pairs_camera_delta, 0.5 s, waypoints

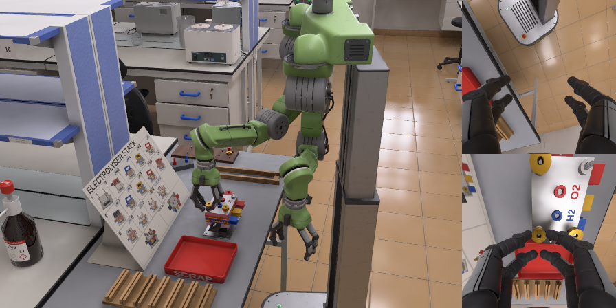R -81 177 1683, 2 91 42, 97 8 -22, 19, tips 18 -17 147, 18 18 146, -18 8 144, -18 -11 144. L 187 274 1468, 4 88 48, 79 27 -56, 93, tips 18 54 147, 18 -54 147, -18 -55 146, -18 55 147. Base. Camera 1076, -4 -88 -48

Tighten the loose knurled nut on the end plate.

R: position x=-13 y=-7 z=+13 rotation rx=+2.4 ry=+59.7 rz=+32.3 grip=-16 thumb thumb_x=+1 thumb_y=+19 thumb_z=-7 index index_x=+0 index_y=-25 index_z=-11 middle middle_x=+0 middle_y=-16 middle_z=-8 ring ring_x=+0 ring_y=+16 ring_z=-8 | L: position x=+0 y=+0 z=+0 rotation rx=-0.1 ry=+0.0 rz=+0.0 grip=+1 thumb thumb_x=+0 thumb_y=+0 thumb_z=+0 index index_x=+0 index_y=-1 index_z=+0 middle middle_x=+0 middle_y=-1 middle_z=+0 ring ring_x=+0 ring_y=+1 ring_z=+0 | base forward=+0 left=+0 turn_left=+0.0
